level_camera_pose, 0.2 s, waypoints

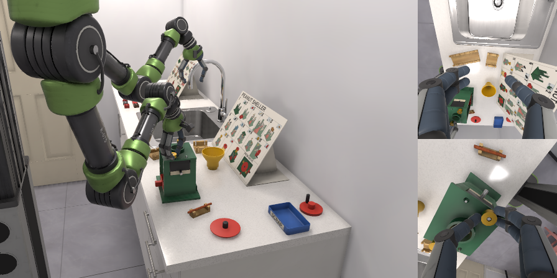R -107 531 1104, -2 100 -3, -56 -4 -83, 22, tips 0 -19 146, 12 20 147, -12 20 147. L -62 377 1562, 0 100 0, 96 0 28, 62, tips 0 40 146, 12 -39 147, -12 -39 147. Base. Camera 709, 1 39 92, 100 -3 0
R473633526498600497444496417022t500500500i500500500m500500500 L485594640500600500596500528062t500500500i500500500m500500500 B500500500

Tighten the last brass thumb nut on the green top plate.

R473633526497600498423496437007t500506499i500496500m500496500 L485594641500600500596500528062
